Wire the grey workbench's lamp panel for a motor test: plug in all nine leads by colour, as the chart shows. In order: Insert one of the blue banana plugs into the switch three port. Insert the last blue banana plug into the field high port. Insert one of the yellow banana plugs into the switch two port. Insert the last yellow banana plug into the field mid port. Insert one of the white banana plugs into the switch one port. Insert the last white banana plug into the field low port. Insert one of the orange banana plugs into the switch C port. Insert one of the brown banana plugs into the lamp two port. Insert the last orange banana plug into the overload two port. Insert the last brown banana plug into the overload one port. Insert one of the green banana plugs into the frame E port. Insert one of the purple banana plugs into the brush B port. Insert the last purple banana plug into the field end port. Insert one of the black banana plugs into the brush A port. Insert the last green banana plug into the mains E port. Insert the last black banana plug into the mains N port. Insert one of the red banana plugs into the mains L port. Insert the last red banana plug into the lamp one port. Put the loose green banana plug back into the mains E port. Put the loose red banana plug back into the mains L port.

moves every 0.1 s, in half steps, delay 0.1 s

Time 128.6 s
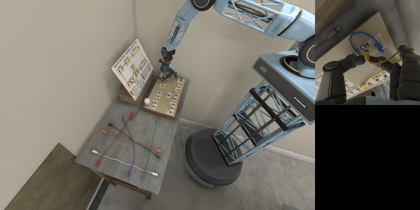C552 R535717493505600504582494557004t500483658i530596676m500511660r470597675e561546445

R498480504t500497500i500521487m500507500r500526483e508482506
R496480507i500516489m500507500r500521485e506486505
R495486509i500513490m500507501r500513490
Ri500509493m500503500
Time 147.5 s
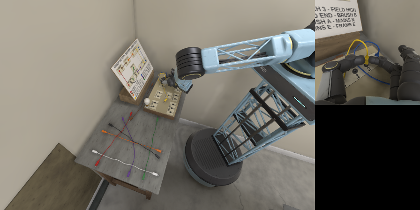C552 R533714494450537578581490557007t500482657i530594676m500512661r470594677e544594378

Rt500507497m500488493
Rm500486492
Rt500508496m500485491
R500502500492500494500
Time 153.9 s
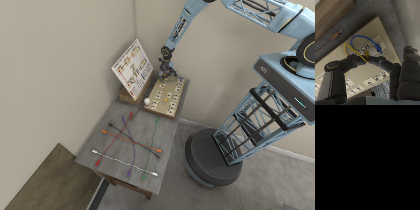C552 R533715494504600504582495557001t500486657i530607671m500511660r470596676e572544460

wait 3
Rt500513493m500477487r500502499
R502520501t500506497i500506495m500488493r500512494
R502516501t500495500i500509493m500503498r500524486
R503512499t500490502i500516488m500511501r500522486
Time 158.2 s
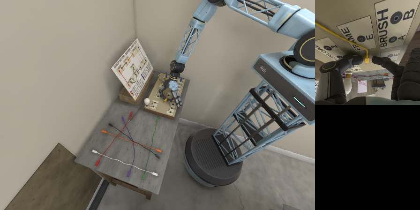C552 R533722434479590461581494442022t500477657i530622659m500522660r470625657e587552476

hold
R503506499
hold
Rt500498502
hold
Rt500498503
hold
Rt500500502i500503497m500498500
Rt500503501m500495500
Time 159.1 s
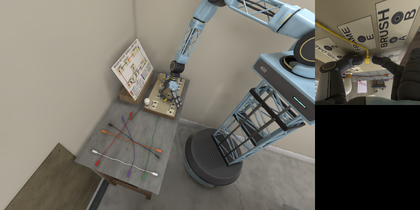C552 R533722434479590462581495442021t500477657i530622660m500521660r470625657e587552476

R503508499t500504501
Ri500503497m500495500
Rt500503501m500495500
Rm500495500
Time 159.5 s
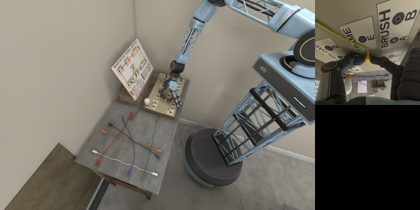C552 R533722434479590462581495442012t500480657i530621660m500516660r470625657e587552476

Rt500503501m500495500
Rt500500501m500499500
Rt500501500i500503497m500496497r500498502
Rt500504498i500499500m500491494r500493506
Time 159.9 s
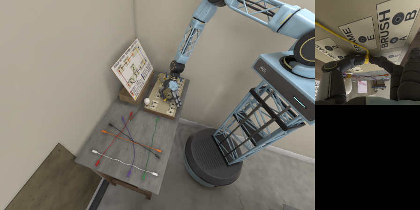C552 R533722434479590462581495442009t500481657i530620661m500513660r470624657e587552476

Rt500507497i500495504m500487492
Ri500494505m500489494r500492506
R504504497i500495504m500489495r500492506
Ri500495503r500492506
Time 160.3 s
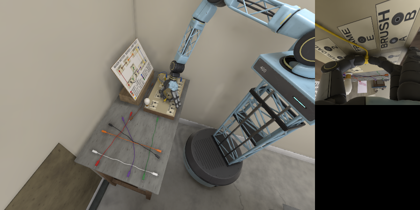C552 R533722434479590462581494442006t500481656i530614666m500511659r470615664e587552476

Rt500507498i500495503m500489495r500492505
Ri500495503r500492505
Ri500492505r500492505
Ri500492505r500492505
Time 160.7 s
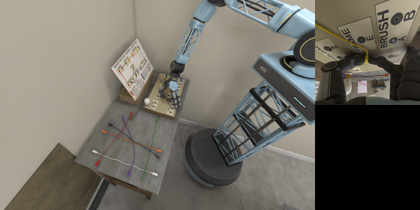C552 R533722434479590462581494442006t500481656i530612667m500511659r470606671e587552476

Ri500492505m500488494r500492505
hold
hold
R499500497i500492505r500499500
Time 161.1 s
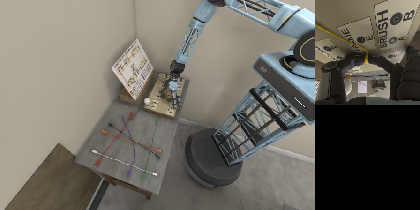C552 R534722434479590462581494442006t500481656i530611668m500511659r470598675e587552476

R499492497
R498476499
R497460501t500508497i500492505r500498501e510466503
R499452502e511458501
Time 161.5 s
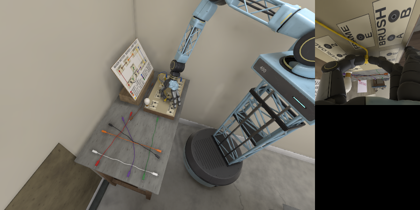C552 R533718434479590462581494442006t500482657i530605672m500511660r470598675e588548476

R502456501t500506497i500495503m500490495r500497501
R500472500t500503498i500496502m500494497
Rt500503499m500495498r500498500
hold
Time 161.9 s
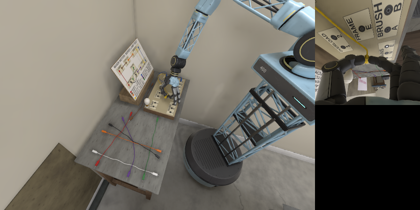C552 R533712434479590462581494442007t500481657i530599675m500512660r470594676e588542475

Ri500498500m500495497
hold
Ri500498501r500501500
Ri500497501
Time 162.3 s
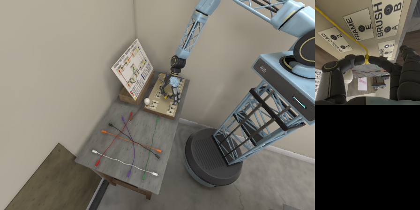C552 R533712434479590461581494442007t500481657i530597675m500512660r470594676e588542475

hold
R500498500502498501500
R503492504505496503500
R507486508513494505500
R516476517527490509500
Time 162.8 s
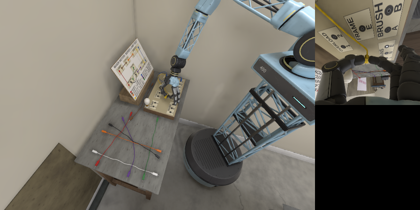C552 R534711434479591463582496443007t500481657i530594676m500512660r470595676e589540475

R522470527538484513500
R532468539546480515500t500504498
R539472547553478515500t500505497m500493496
R543478553556478513500m500492496e488462478
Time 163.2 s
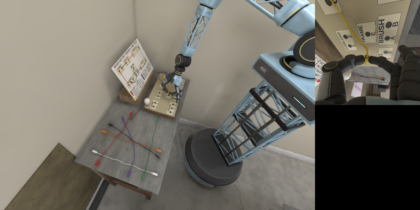C552 R538705441472595486587519455007t500481657i530594676m500512660r470595676e592530474

R544484556558478509500t500506496m500490495e468472466
R544488556558480505500t500507496m500489494e449484454
R544490558559480503500t500508496m500488494e438496446
R546488559559480498500e427508436
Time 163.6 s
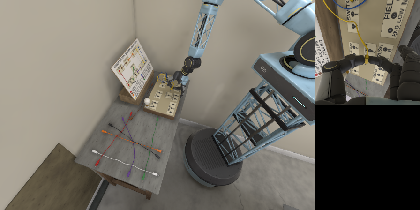C552 R546702454464592517590539481006t500482657i530594676m500511660r470595676e585527467

R545490557561482495500t500509496m500487494
R544492556563484491500
R544496556563486487500
R542500555563488482500
